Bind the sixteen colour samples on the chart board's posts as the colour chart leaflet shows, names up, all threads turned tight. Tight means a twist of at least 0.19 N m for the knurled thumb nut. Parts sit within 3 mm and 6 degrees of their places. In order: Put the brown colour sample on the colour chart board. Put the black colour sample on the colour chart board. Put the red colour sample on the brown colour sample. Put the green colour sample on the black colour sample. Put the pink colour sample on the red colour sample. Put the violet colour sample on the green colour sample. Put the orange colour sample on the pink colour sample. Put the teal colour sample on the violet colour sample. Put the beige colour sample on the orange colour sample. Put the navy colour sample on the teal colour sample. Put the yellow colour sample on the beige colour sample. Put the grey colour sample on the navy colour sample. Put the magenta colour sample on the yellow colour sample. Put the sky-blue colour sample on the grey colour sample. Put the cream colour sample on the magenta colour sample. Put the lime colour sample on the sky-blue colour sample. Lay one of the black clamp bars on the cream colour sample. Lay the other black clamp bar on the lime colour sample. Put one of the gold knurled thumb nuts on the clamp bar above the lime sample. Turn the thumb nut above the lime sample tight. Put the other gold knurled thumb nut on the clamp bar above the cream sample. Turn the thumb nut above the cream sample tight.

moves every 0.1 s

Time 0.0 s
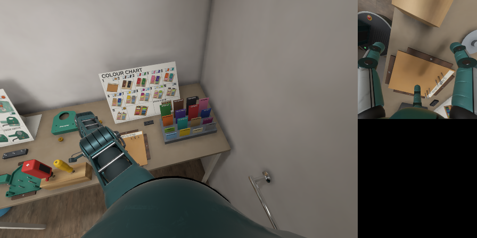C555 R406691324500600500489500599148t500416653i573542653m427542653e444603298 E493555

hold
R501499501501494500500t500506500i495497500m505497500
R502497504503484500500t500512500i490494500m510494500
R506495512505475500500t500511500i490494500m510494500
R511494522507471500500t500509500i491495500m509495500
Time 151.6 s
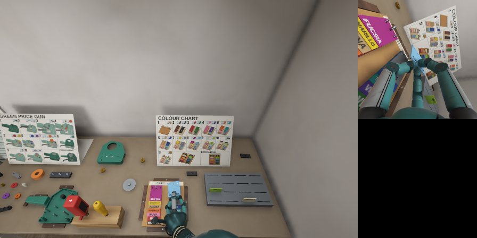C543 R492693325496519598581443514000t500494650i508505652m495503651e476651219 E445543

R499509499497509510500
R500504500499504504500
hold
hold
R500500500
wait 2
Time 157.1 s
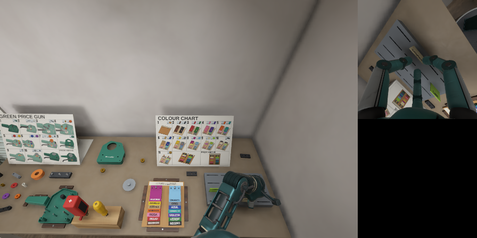C543 R577685322529596506410529468027t500478652i519511652m481511652e505647261 E445543

R506506504489487485500
R501505502493492491500
R500503501496495495500
hold
hold
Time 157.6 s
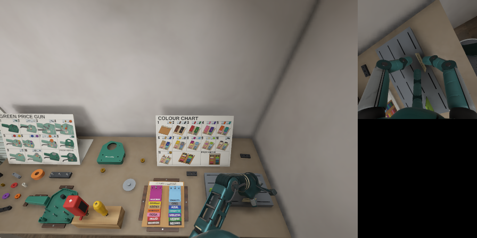C543 R579687323543590499421537451027t500478652i519511652m481511652e503648260 E445543

hold
hold
hold
R499507500t500504500i496498500m504498500
R499514500
R499518501501500499500
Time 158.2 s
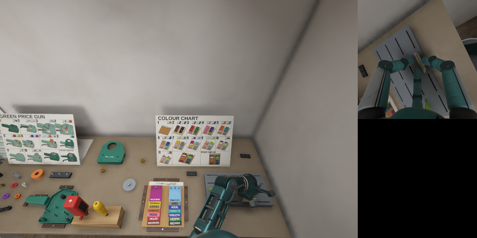C543 R579691323543590499421537451021t500481652i516509652m484509652e503648260 E445543

R499517501t500504500i496498500m504498500
R499513500i496498500m504498500
R500508500t500504500i496498500m504498500
R500504500t500504500i496498500m504498500
Rt500504500i496498500m504498500
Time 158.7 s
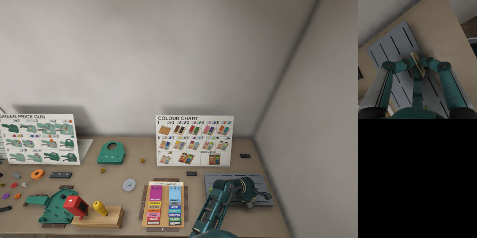C543 R578696323544590500421538452009t500487652i511506652m489506652e503648260 E445543

Rt500504500i496498500m504498500
Rt500504500i496497500m504497500
Rt500504501i499500500m505497500
R500498500t500504500m500500499
R500490500t500505500i500500499
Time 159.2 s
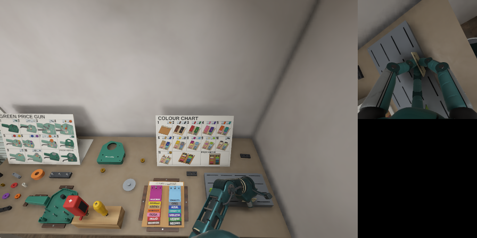C543 R578695323544590500421538452004t500491653i511506654m492505653e503648260 E445543

R500480500500501501500t500507496i489493494m510494494
R498473499503506508500t500518488i473484481m526485482
R494471499507513516500t500528478i462478464m537479466
R480478498510520526500t500530476i461477461m537478462
R464487498511524533500
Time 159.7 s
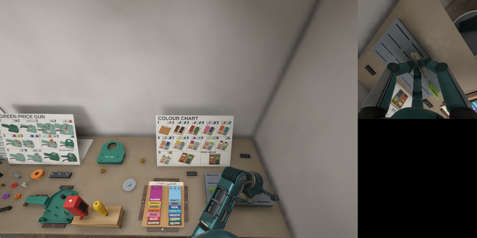C543 R572683323517598505405518474000t500494651i508505652m495503651e507646263 E445543

R451495498511525536500
R443500498509525537500
R439504499508524536500
R439506501506524535500
R439508503504524534500
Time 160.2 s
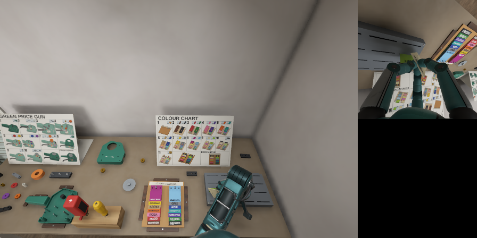C543 R539684323461589526411457516000t500494651i508505652m495503651e508646263 E445543

R440509504503523533500
R439510505502523533500
R438510506500524534500
R438510506498524534500
R438510506497524535500
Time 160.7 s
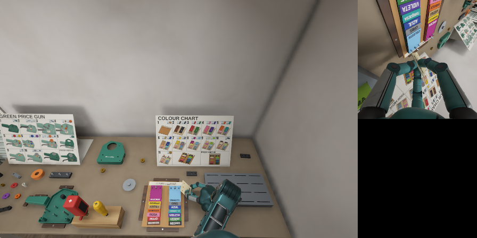C543 R506688327434555550465417544000t500494651i508505652m495503651e501650254 E445543

R438509506495526536500
R439508505492527537500
R441509503490527538500
R446511501488527538500
R456514499487527535500
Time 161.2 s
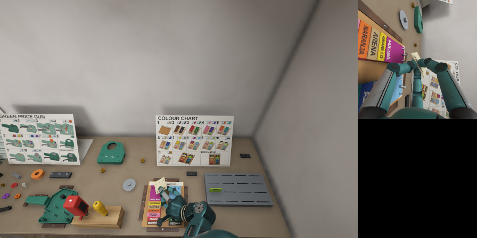C543 R476691331440522577545429555000t500494651i508505652m495503651e489653240 E445543

R468516498486525531500
R481515498487521524500
R492513498490516517500
R498509498494509510500
R499505499497504504500
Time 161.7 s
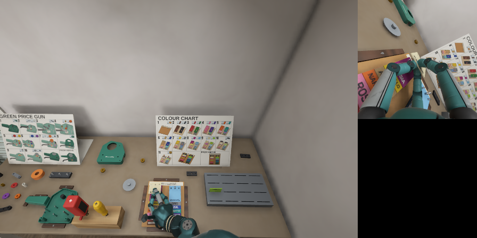C543 R469697330458519589578459546000t500494651i508505652m495503651e485653231 E445543

R500502500
hold
hold
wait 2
R499504499501502501500
R498508497502503501500
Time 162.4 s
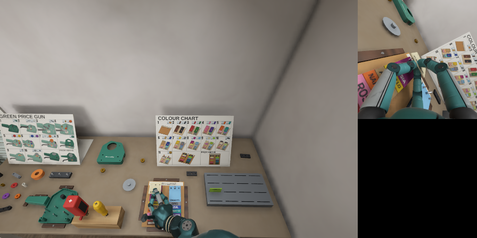C543 R469698330459519589580459545000t500494651i508505652m495503651e485653230 E445543

R499508497501502499500
R500505499499501497500
R500503501495499496500
R500502502492499496500
R500500502492499496500
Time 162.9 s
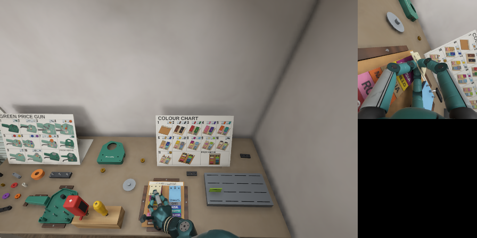C543 R469701330461525589578458546000t500494651i508505652m495503651e485653229 E445543

R500499501493499497500
R501499501496499498500
hold
R500500500
hold
Rt500528478i462478463m536479464
Rt500519486i471483475m527485476
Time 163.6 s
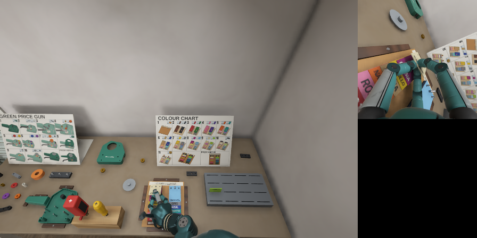C543 R469701330461532586576458550000t500494651i508505652m495503651e485653230 E445543

Rt500500496i492496492m505497493
Rt500486501i509505500m488507501
Rt500485502i512507501m486508502
Rt500485503i513507501m484509503
Rt500493501i507504501m491505502
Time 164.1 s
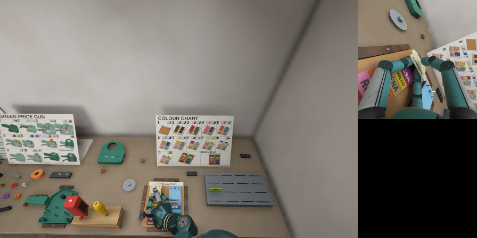C543 R469701330461532586576458550024t500479652i518510652m483510652e485653230 E445543

Rt500498500i502501500m497502500
hold
R499500495t500503499i497498499m502499499
R499499489t500506498i493496497m507496497
R499498482t500510496i489494495m511493495
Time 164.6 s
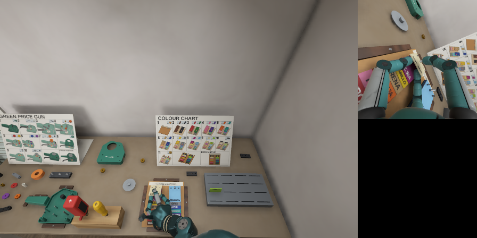C543 R468700328461532586576458550024t500480651i518510651m483510651e484653227 E445543

R499495479t500498501i502501501m498501501
R499491482501498499500
R501487488503495496500
R505488496506487487500
R512491502510478479500
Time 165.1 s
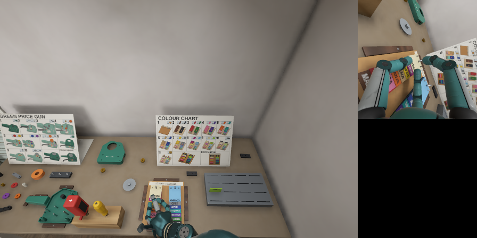C543 R469696320456532584567449554027t500478652i519511652m481511652e481652223 E445543

R524493508512472473500
R534494511512470470500
R542494513511469468500
R546494513510468468500
R549492513509468468500
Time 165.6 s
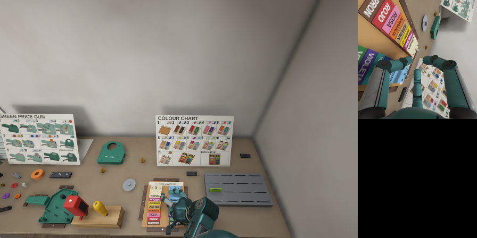C543 R487693324435546561496419558028t500478652i519511652m481511652e491653242 E445543

R551490513508468468500
R553487512506467467500
R554485512505467467500
R553484512504466468500
R552484511502466468500
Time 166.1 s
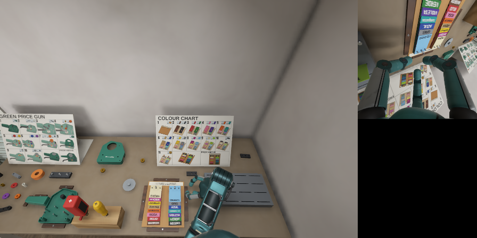C543 R515687329444577529426437523028t500478652i519511652m481511652e502648261 E445543

R550487511501466468500
R547491511500466468500
R540498510499468469500
R532503509498470472500
R520505506498475478500
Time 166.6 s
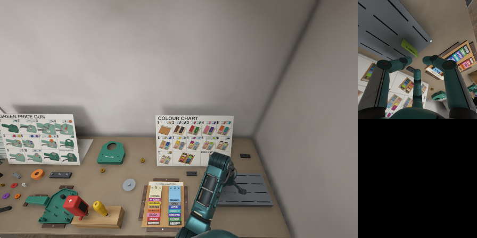C543 R539684334483598505406486470028t500478652i519511652m481511652e504645269 E445543

R510505503498482484500
R503505502498488490500
R500503501499493494500
hold
R500501500
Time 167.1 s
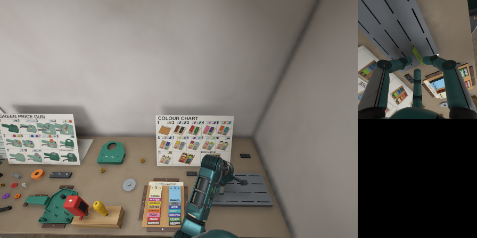C543 R542686334500600500412500452028t500478652i519511652m481511652e501646267 E445543

hold
hold
hold
R499507500500499500500t500505500i496498500m503498500
R499514500
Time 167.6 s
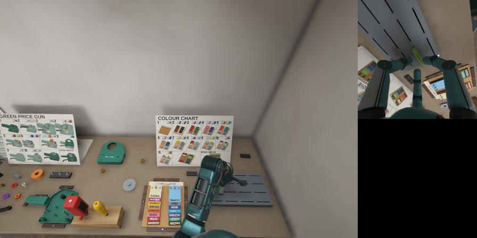C543 R542688334500600500413500451025t500480652i518510652m482510652e501646267 E445543

R499518501499499500500t500505500
R499518501t500505500i496498500m503498500
R499514501t500505500i496498500m503498500
R500508500t500505500i496498500m503498500
R500503500t500505500i496498500m504498500
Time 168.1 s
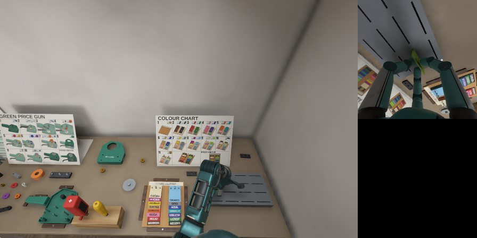C543 R542695335500600499413500450012t500488652i513507652m486508652e500646266 E445543

Rt500505500i496498500
Rt500505500i496498500m504498500
Rt500505500i496498500m504498500
Rt500500499i499500500m504498500
R500498500t500499499m504498500
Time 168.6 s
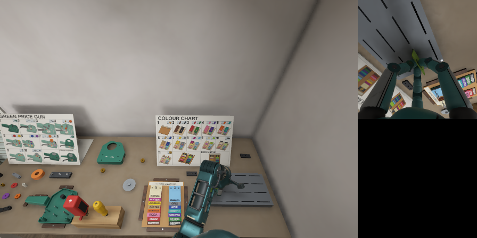C543 R542695335500600500413500451004t500492653i510506653m491505652e500647266 E445543

R500490500i500500499m504498500
R500480500500501501500m505497500
R500473500501508507500t500506497i490494495m508495495
R498472499503517514500t500519489i475485482m522487482
R491479497504527522500t500529480i463479467m533481466
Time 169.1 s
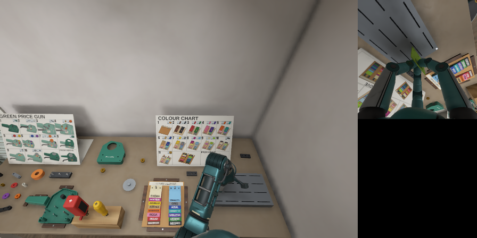C543 R541684335486599504407489466000t500493651i509505652m495503652e503645269 E445543

R482487494505533528500t500530477i462478462m535480462
R475493493504536531500
R470498493503535532500i463479463
R467502493502535532500
R466505494502535533500
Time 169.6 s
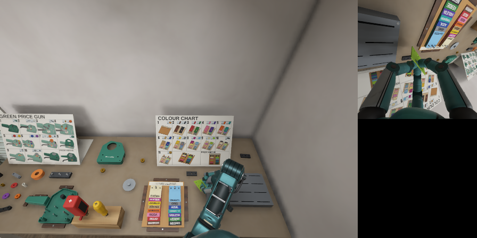C543 R525681332447577534425438523000t500494650i508505651m495503651e507645266 E445543

R466508494502535533500
R466510495502534533500
R465511496502534534500
R466511497503535533500
R468512497502535533500
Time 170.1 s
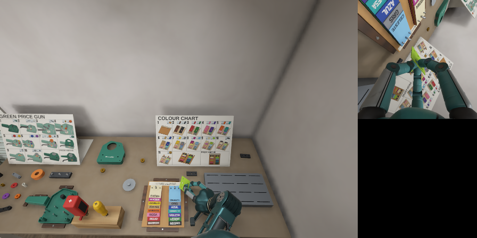C543 R506685331446540574497411546000t500494650i508505651m495503651e497652248 E445543

R469512497502534533500
R471512496501534533500
R473513494500534533500
R478515493498533532500
R483517494497530530500
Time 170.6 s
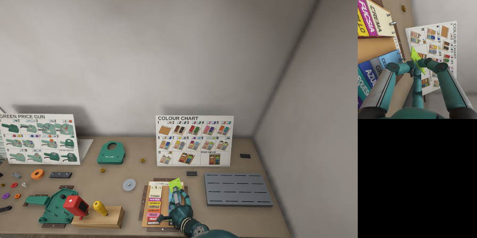C543 R494692330484519597570433524000t500494650i508505651m495503651e481653227 E445543

R490517495497524524500
R496515496497518517500
R499510498498510509500
R499505500499504504500
hold
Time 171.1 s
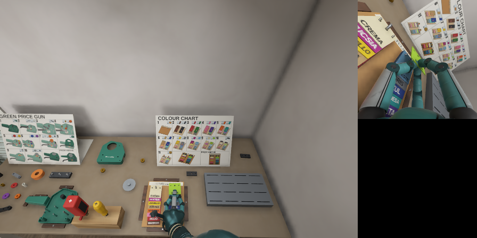C543 R492697329502521598587452508000t500494650i508505651m495503651e478651219 E445543

hold
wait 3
R500502500501501500500
R499504500501502500500
R498505499502503501500
R499505499502503501500
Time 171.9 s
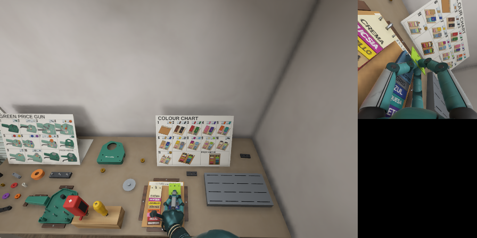C543 R492698329505519598588452505000t500494650i508505651m495503651e479651219 E445543

R500505499500502500500
R500505500498501500500
R500503502495500500500
R500502503493500500500
R500500502492500500500m534480464
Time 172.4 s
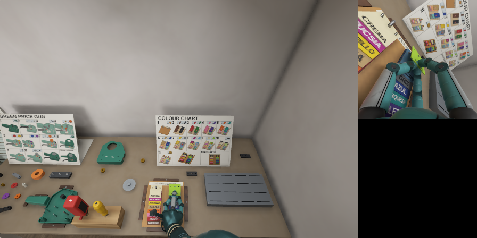C543 R492701329507525597588452506000t500494650i508505651m495503651e480651219 E445543

R500499501493500500500
hold
R500500500
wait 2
Rt500523483i468482471m530483471
Rt500497497i492496492m505497492
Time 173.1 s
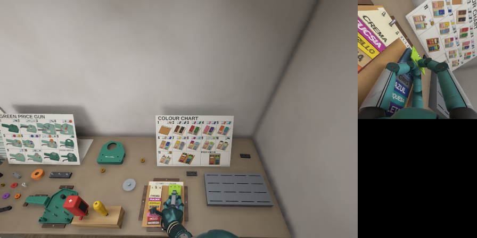C543 R492701329507531595588453509000t500494650i508505651m495503651e480651219 E445543

Rt500468503i525514502m472516502
Rt500461503i535520501m464521502
Rt500462503i541524501m455526502
R500500499499500500500t500476500i524514500m473516500
Rt500481499i509505500
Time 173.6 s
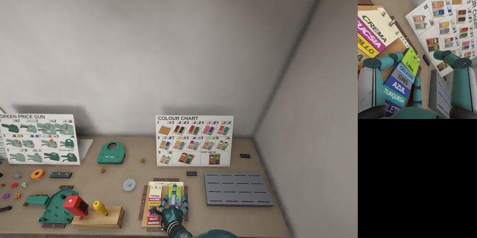C543 R492700329507531595588453509085t500452653i545526652m455526652e480651219 E445543

Rt500494499m499501500
R500500499t500500499m502499500
R500500496t500503501
R500498491t500502501
R499496486m501499500
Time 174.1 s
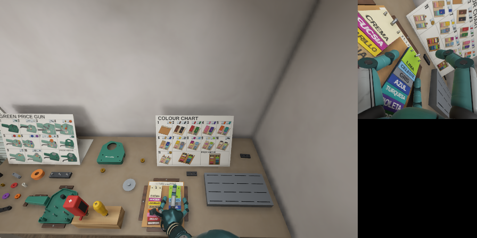C543 R492700327506531595588453510090t500447653i546526653m454527652e479651217 E445543

R499493485500499499500
R500488487500498498500
R500484490499491491500
R498484491498481481500
R497487491496473474500
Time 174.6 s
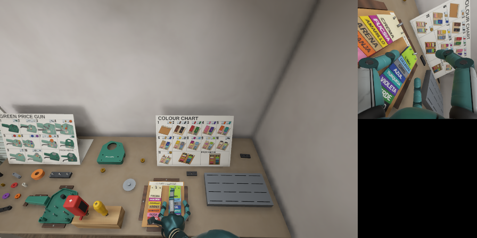C543 R491694320497533595578441523089t500447653i546526653m454526652e475650214 E445543

R496490490495468469500
R495493489494465468500
R495496489493463468500
R497498490493462469500
R498500491494462470500
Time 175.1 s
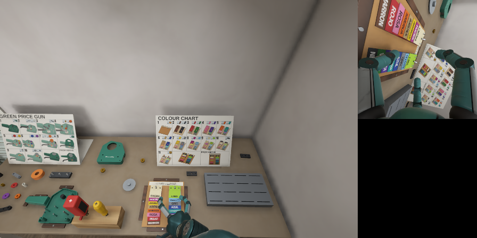C543 R488691314464554577507420559089t500447653i546526653m454526652e480652221 E445543

R499502491494460470500
R501504491493460471500
R502505492493460472500
R503507492494460473500
R503508492495460473500
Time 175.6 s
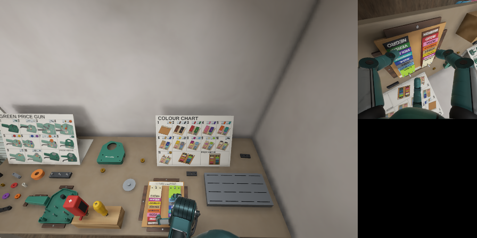C543 R489694307457582538428444541089t500447653i546526653m454526652e486653231 E445543

R504509493495459473500
R505509494495459474500
R505510494495459475500
R503510495495463478500
R502510497496468482500
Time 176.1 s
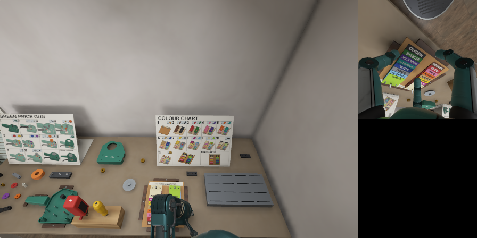C543 R492700303485599506403487477089t500447653i546526653m454526652e487653231 E445543

R501508499497476486500
R500506499498484491500
R499504499499491495500
R500502500
hold
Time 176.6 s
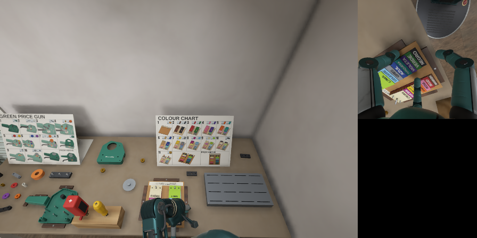C543 R492703303500600500412500452089t500447653i546526653m454526652e488653230 E445543

hold
hold
hold
R499504499
R499508498500499500500
R499508498
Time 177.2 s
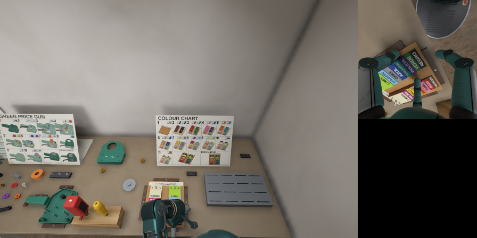C543 R492705302500600500413500451089t500447653i546526653m454526652e488653229 E445543

R499505499
R498503500
R497501500
R496500500
R495500500
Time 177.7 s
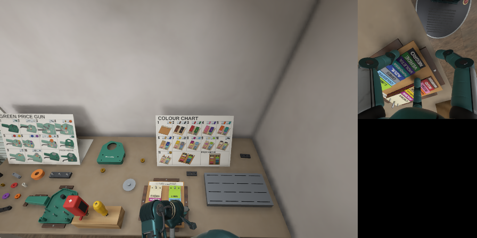C543 R491706302500600500413500451089t500447653i546526653m454526652e488653229 E445543

R495500500
R496499501
R496500501
R496500500
R497500500
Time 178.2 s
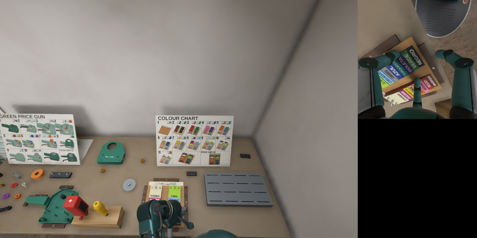C543 R488706302500600500413500451089t500447653i546526653m454526652e488653230 E445543

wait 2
Rt500501499
hold
R501499500
R502497500
R502491499t500499500
R499485499
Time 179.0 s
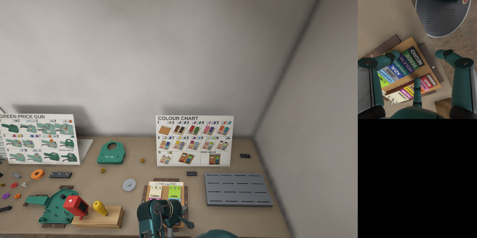C543 R489704302500600500413500451088t500448652i546526653m455526652e488653230 E445543

R490485500
R479488502499501499500
R468493503499501500500
R461499503499500501500
R465504501
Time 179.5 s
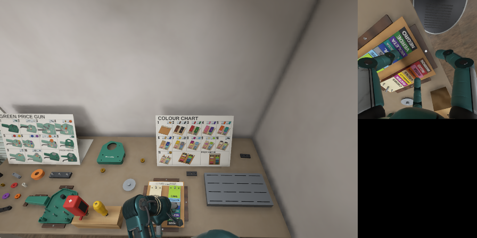C543 R476699303500600499412500452089t500448652i546526653m455526652e487653236 E445543

R473505500500499501500
R484507500
R493508500501500501500
R498506500
R500502500500501500500
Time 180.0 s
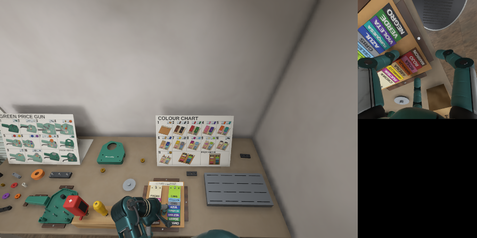C543 R468702303500600500413500452089t500448652i546526653m455526652e485653238 E445543

R500500500
hold
hold
R500506499500499500500
R499511499
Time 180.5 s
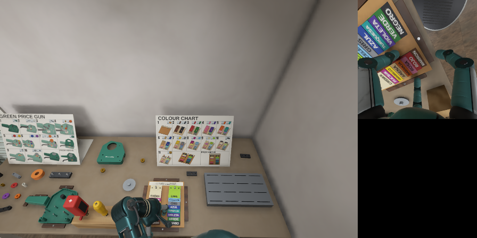C543 R468704303500600500412500452089t500448652i546526653m455526652e485653238 E445543

R499510499
R499506500
R498503500
R497501500
R496501500
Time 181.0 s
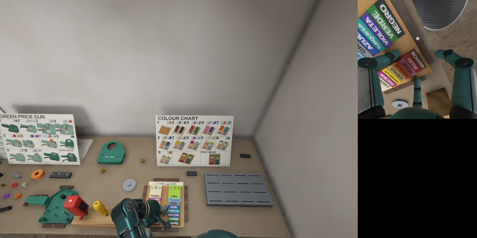C543 R467706303500600500412500452088t500448652i546526653m455526652e485653238 E445543

R495501500
R495501500m499501501
R496500500
R496500500m498501501
R496501500
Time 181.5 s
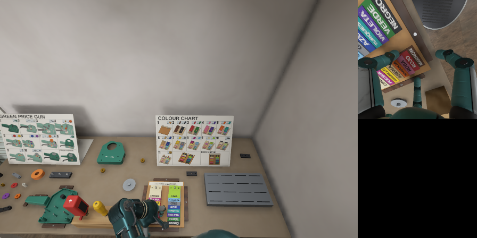C543 R465706303500600500412500452088t500447652i546526653m456526652e485653239 E445543

hold
Rm498501501
Rm497502501
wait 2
R501501500
R502499501
R501496501m497502500
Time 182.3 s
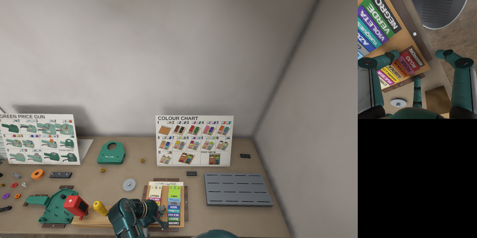C543 R465706303499600500413500452089t500447652i546526653m454527653e485653239 E445543

R500492501m499500499
R500487500m501499499
R501484500
R500483500
R500485500
